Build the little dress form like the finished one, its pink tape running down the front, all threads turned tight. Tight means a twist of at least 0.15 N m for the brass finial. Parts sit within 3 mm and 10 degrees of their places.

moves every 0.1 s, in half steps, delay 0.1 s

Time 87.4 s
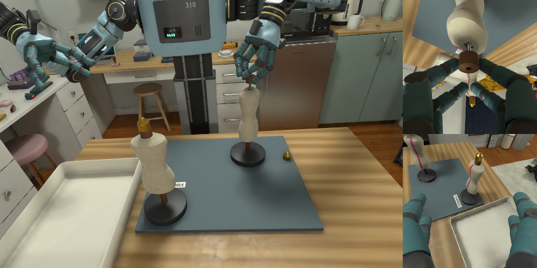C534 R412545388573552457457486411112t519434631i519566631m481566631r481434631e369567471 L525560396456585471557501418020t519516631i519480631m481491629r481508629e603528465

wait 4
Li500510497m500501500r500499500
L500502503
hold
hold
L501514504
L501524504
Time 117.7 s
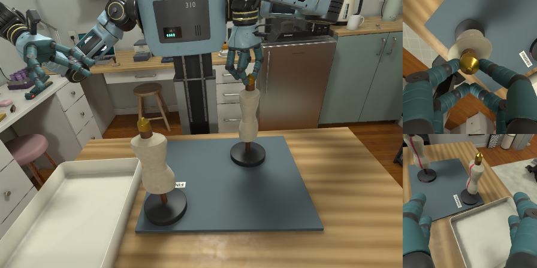C534 R412545388574552457457486411112t519434631i519566631m481566631r481434631e369567471 L524563402500600500427500431020t519517631i519481631m481494627r481507627e587530440

Lt500505500i500495500m500495500r500505500
Lt500508500i500492500m500487502r500513502
Lt500506500i500495500m500486503r500514503
Lt500503500i500498500m500488503r500512503
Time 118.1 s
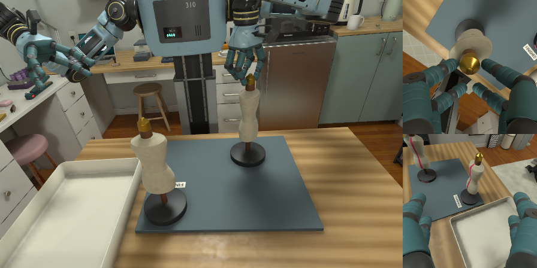C534 R412545388574552457457486411112t519434631i519566631m481566631r481434631e369567471 L524563403500600500422500438032t519524631i519475631m481486628r481514628e587531441

L501500502500496500500m500492502
L500500500500484500500r500504501
L497500497500464500500
L494500492500436500500
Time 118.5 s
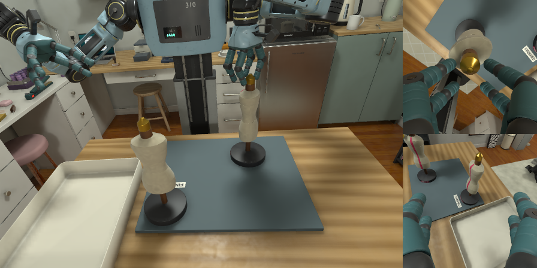C534 R412545388574552457457486411112t519434631i519566631m481566631r481434631e369567471 L524563403500600500425500434035t519526631i519474631m481476631r481523631e587530440

L493500488500408500500e491490489
L493502485500386500500m500499500r500501500e488490489
L496502483498374501500e488490489
L501502482498368501500e490494490
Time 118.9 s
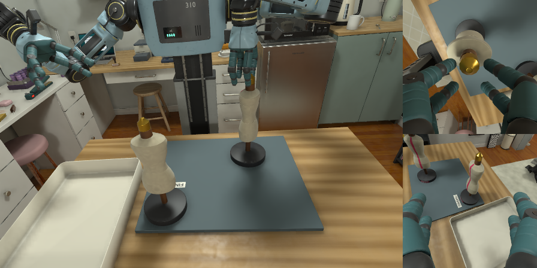C534 R412545388574552457457486411112t519434631i519566631m481566631r481434631e369567471 L523563400500600500472500404035t519526631i519474631m481476631r481524631e586530439

L503502482500364500500e494494492
L509502482500364500500e495492497
L513502484500364500500e500492500
L518500488500364500500e501492502
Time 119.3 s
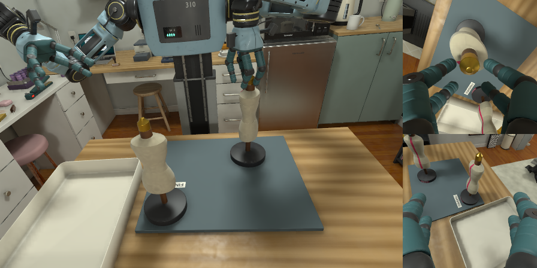C534 R412545388573552457457486411112t519434631i519566631m481566631r481434631e369566471 L523563397500600500550500414035t519526631i519474631m481475631r481525631e585529438

L521500491500364500500e503492503
L521500494500364500500
L522502498499364498500
L522502502500364500500
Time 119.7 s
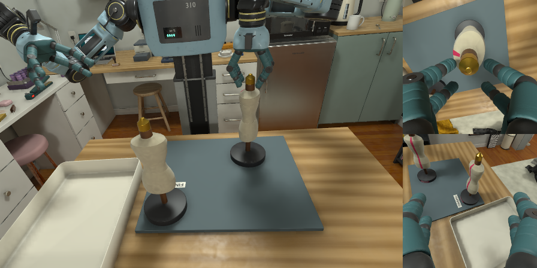C534 R412545388574552457457486411112t519434631i519566631m481566631r481434631e369567471 L527563395500600500598500478035t519525631i519474631m481475631r481525631e586528439

L522502508500364500500
L520502512500362500500e514494514
L518502516500362500500e515490516
L515500519500364500500
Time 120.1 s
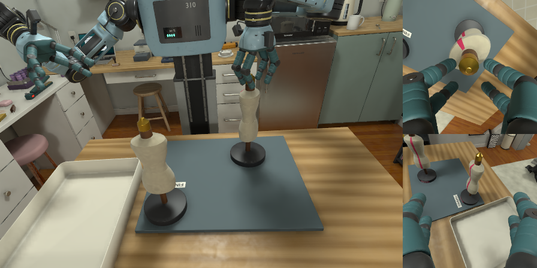C534 R412545388574552457457486411112t519434631i519566631m481566631r481434631e369567471 L530563395500600500582500557035t519525631i519474631m481475631r481525631e588529441

L512502521500364500500
L508502522500364500500
L503502523500364500500
L499502524500364500500
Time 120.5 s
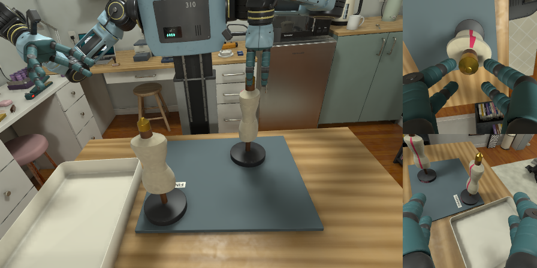C534 R412545388574552457457486411112t519434631i519566631m481566631r481434631e369567471 L532563399500600500514500599035t519525631i519474631m481475631r481525631e591528444

L495502522500364500500e504490505
L489502522500364500500e501490502
L487500518500364500500e499488498
L484502515500362500500e495494494
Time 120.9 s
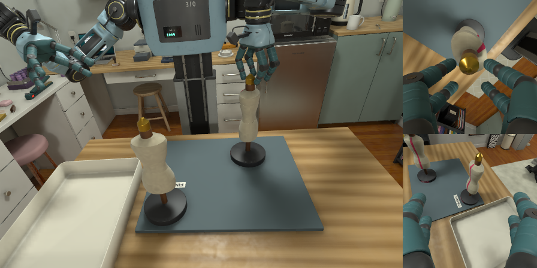C534 R412545388574552457457486411112t519434631i519566631m481566631r481434631e369566471 L531563402500600500437500578035t519525631i519474631m481475631r481525631e592527445

L480500511500364500500t500496500i500504500m500503500r500497500e492492491
L481502508500376500500t500497499i500505499m500505499r500495499e491494489
L484502505500394500500t500496500i500504500m500504500r500496500e487490487
L488502502500420500500t500495500i500505500m500504500r500496500
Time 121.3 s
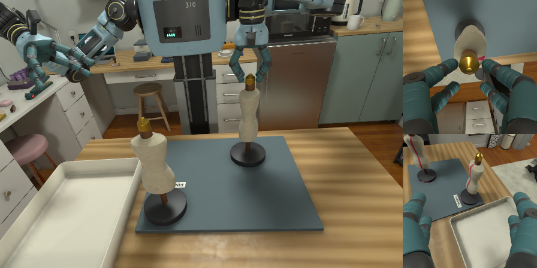C534 R412545388573552457457486411112t519434631i519566631m481566631r481434631e369567471 L528563404500600500401500511029t519523631i519478631m481478630r481522630e591526444

L493500501500446500500t500496499i500506499m500505499r500495499
L496502501500472500500t500497501i500503501m500503501r500497501
Lt500496501i500499501m500503501r500497501
L500502503t500502501i500499500m500503501r500497501
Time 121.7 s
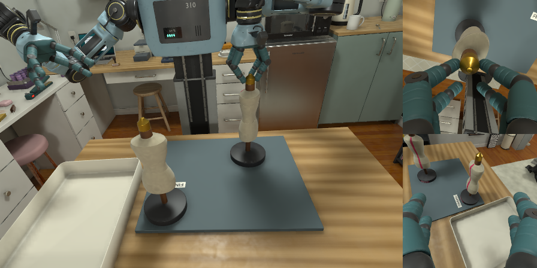C534 R412545388573552457457486411112t519434631i519566631m481566631r481434631e369567471 L526563404500600500402500479022t519519631i519480631m481482631r481518630e590526443

Lm500504500r500496500
Lt500495498i500510497m500507498r500494498
Lt500488496i500517495m500513495r500488495
Lt500485495i500522492m500516492r500484492
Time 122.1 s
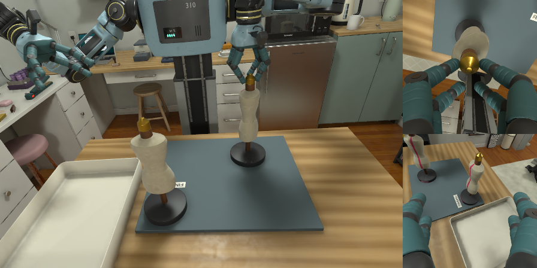C534 R412545388573552457457486411112t519434631i519566631m481566631r481434631e369567471 L526563404500600500402500479021t519518631i519481631m481487630r481513630e590526443

L503500503500508500500t500490497i500515495m500507497r500492497
L505500503500524500500
L510500502500550500500m500502499r500497499
L514502502498578501500i500516494m500503498
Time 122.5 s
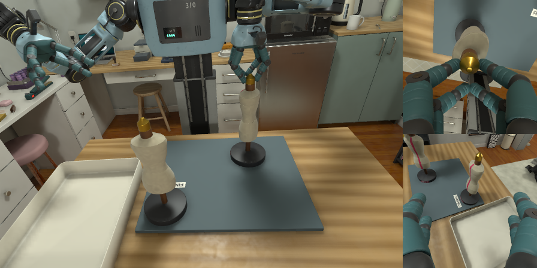C534 R412545388574552457457486411112t519434631i519566631m481566631r481434631e369567471 L527563404500600500401500487019t519517631i519482631m481494628r481507628e590526443

L518502501498602501500t500490496m500504498r500496498
L520502497500620500500t500489496i500518493m500506497r500494497
L519502492500630500500t500487495i500520492m500507496r500493496e504498505
L517502489500636500500e501498502
